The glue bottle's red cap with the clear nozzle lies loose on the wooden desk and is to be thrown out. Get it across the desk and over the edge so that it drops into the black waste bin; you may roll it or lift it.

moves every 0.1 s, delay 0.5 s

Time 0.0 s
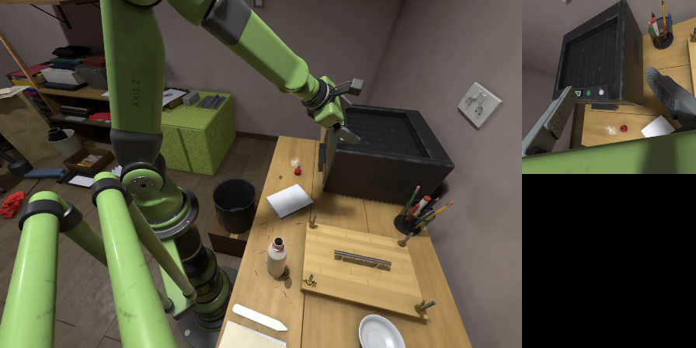C544 R563572378576559528503539408104

hold
R496507503499498500500
R491517509497494500500
R484529515495490500500
R479538519494486500489
R476545522493484500500
R475546523493484500486
R475547523492484499500
R476547523493484499487
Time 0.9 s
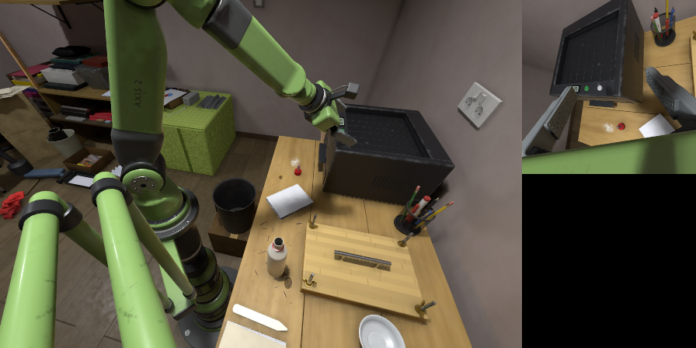C544 R561576380575559530508537407104

R476547523493484498500
R477546522493484498488
R479546522493484497500
R481547523493484496492
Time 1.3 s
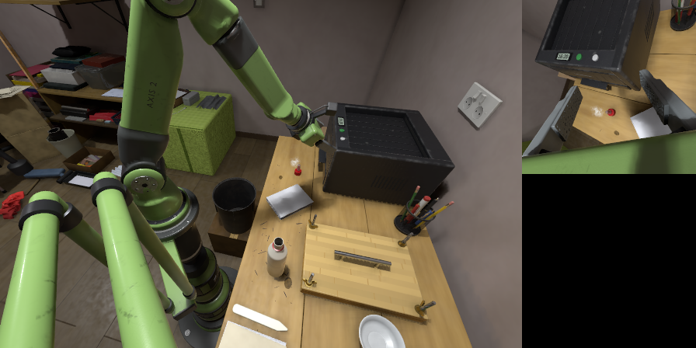C544 R551594388567563539528528408083

R483548523494485495500
R486548524494485494500
R491543521495487494500
R497535517497489493500
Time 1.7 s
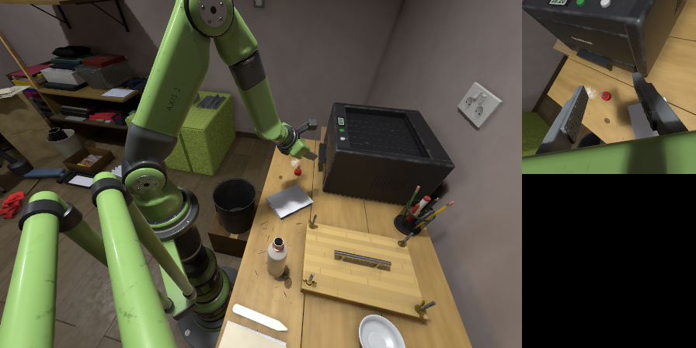C544 R542612397560565547548517414064

R501523511498493495500
R501511505
hold
hold
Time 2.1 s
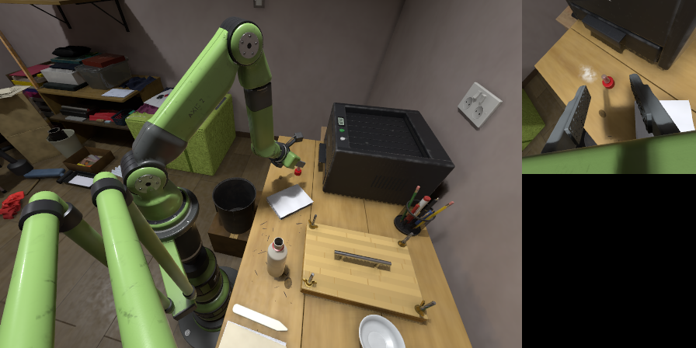C544 R536631407554565553566506425058

R501501501
R506510506
R510520512
R513525516
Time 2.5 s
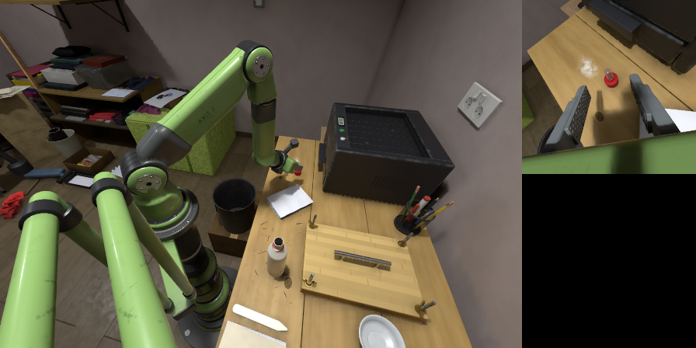C544 R536639411554564556572500431058

R513525517
R514526516
R513526514
R510521511
R507514508
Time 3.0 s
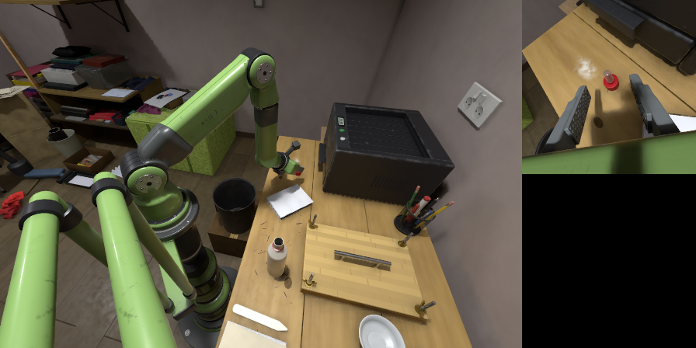C544 R539644414553564555572500431058

R504507504
hold
hold
R500500500500500500460
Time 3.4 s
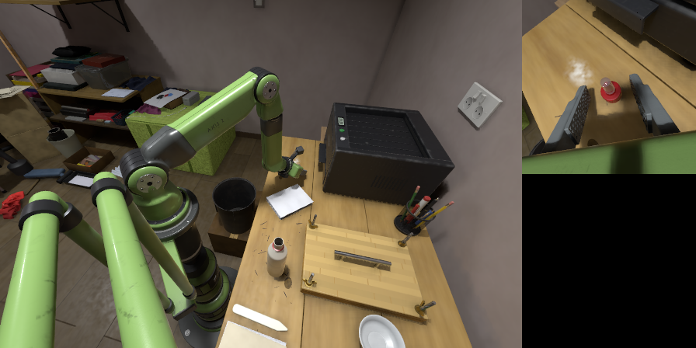C544 R544655420553564555572500431058

R500500500500500500460
R500500500500500500460
hold
R500500500500500500460
R500500500500500500467
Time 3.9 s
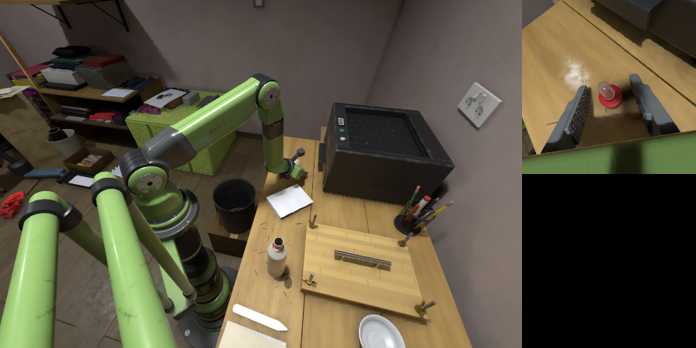C544 R545657422553564555572500431058

hold
hold
hold
hold
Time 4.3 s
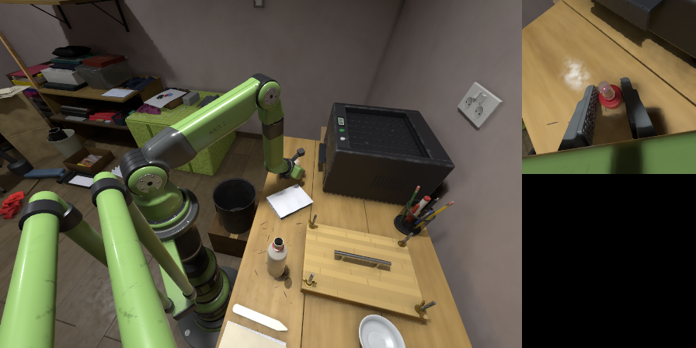C544 R545658422553564555572500431029

R498487500
R495473501500499500500
R487463503500498500500
R481463505500496500500
R484475504
R493490502
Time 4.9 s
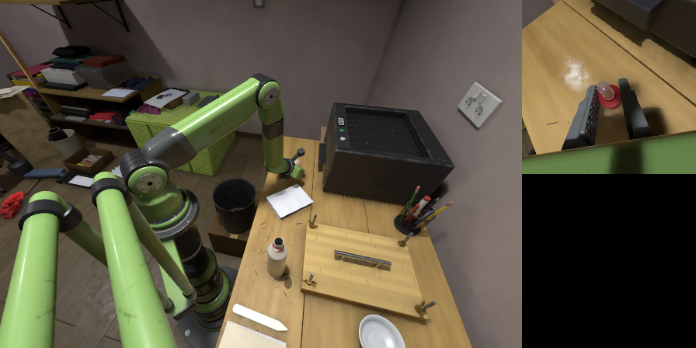C544 R545657422553564555572500431028

hold
hold
hold
R486500504500498500500
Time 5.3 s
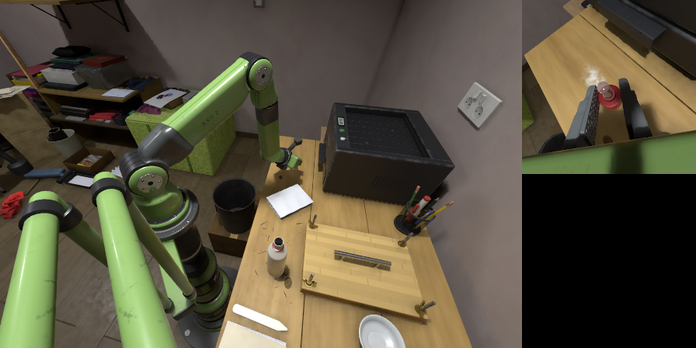C544 R540643423552564557574500433028

R470500508500495500500
R453499513499493500500
R444499515499492500500
R439500516499491500500
R438502516499490501500
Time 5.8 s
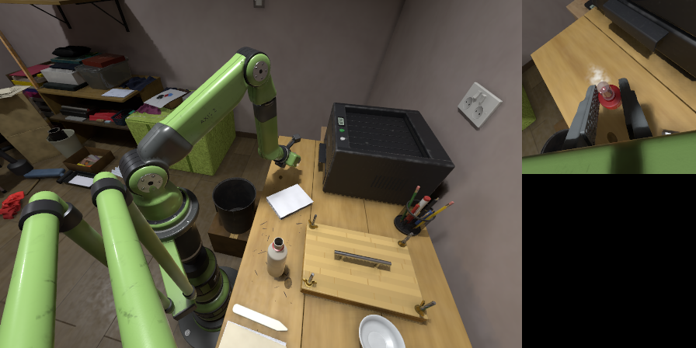C544 R539643423551564558575500433028

R438506516499490501500
R439510516499490501500
R441517516499490501500
R444523515499490501500
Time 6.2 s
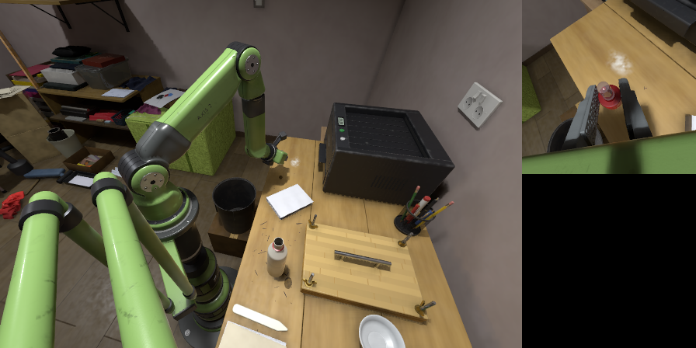C544 R523642428547564561580499440028

R447532514499490501500
R452539512499491501500
R460546510499491501500
R467551508499491501500
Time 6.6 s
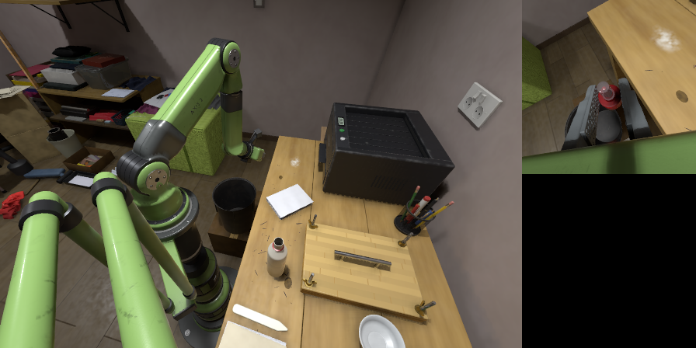C544 R498644434538566565587499451028

R475556506499491501500
R482559504499492501500
R489561503
R494560501499498500500
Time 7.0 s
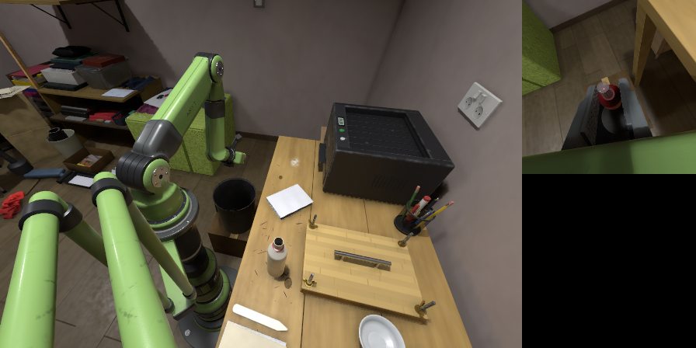C544 R477656440528567569593499463028

R498551500
R499540499
R500522499
R500508499
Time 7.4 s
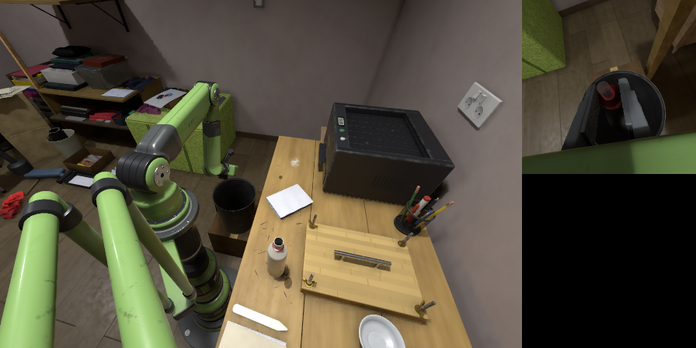C544 R466678443519568571596500474028

hold
hold
R500500500500500500530
hold
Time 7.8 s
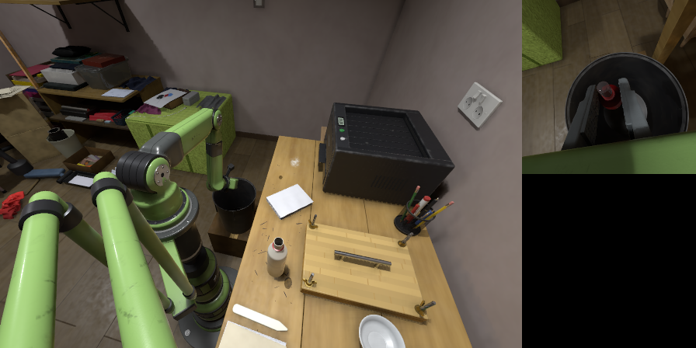C544 R465699443518568571597500475028

hold
hold
hold
hold
R500498499500500500513
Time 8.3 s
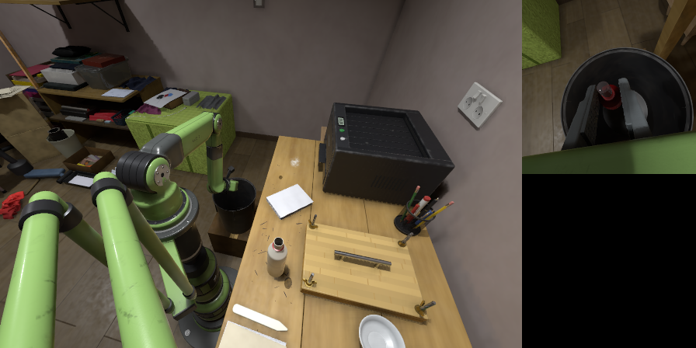C544 R465701443518568571597500475028

R499486495
R498471490500500500525
R496458484
R496453482500500500525
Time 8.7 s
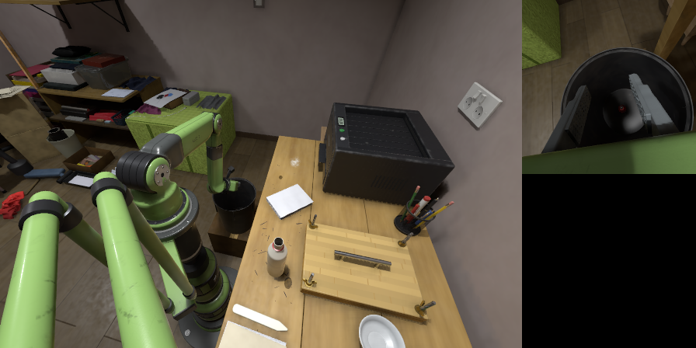C544 R465701443518568571597500475059

R496455482
R496462485
R498477491
hold
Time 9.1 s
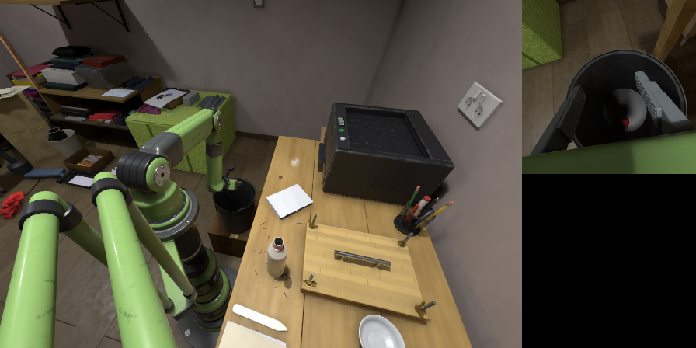C544 R464696441518568571597500475079

R500499500
hold
hold
hold
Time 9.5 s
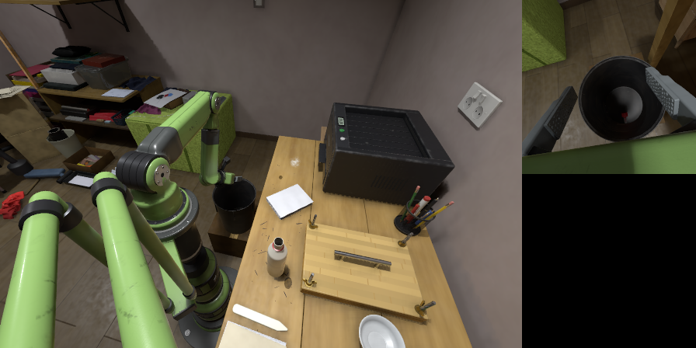C544 R463678434518569570597500475104

hold
hold
hold
hold
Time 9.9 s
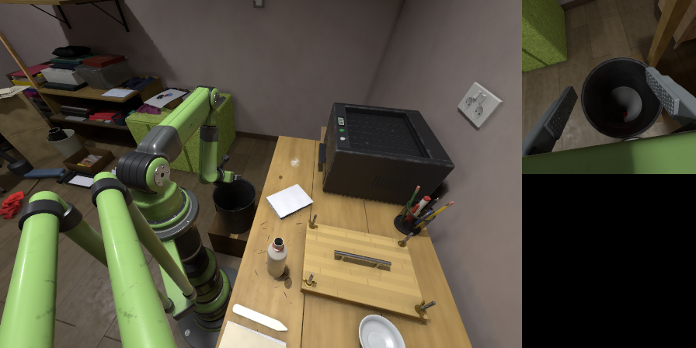C544 R462676433518568571597500475104

hold
hold
hold
hold
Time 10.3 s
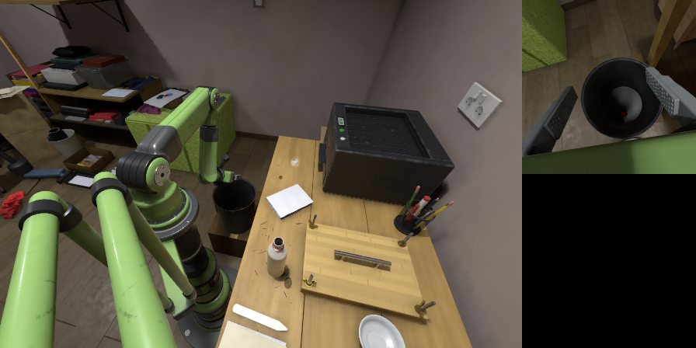C544 R462676433518568571597500475104

hold
hold
hold
hold
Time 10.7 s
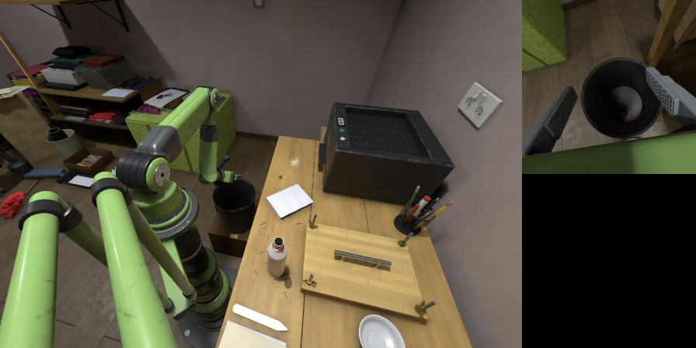C544 R462676433518568571597500475104

done
